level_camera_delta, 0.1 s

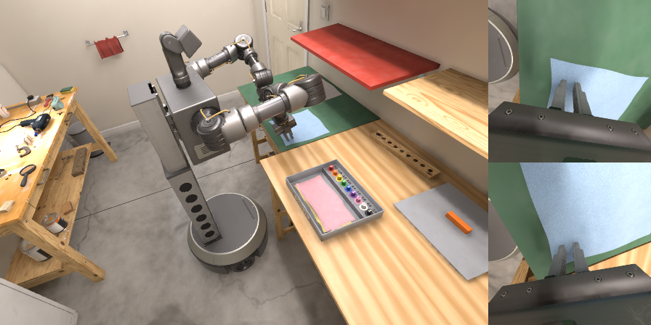R 108 842 1008, 26 96 8, 92 -28 29, 15. L 59 842 1170, 26 96 8, 91 -27 30, 14. Base. Camera 860, -11 70 71, 99 16 0

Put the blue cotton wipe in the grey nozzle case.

R500501500500500500501 L499502500500500501501
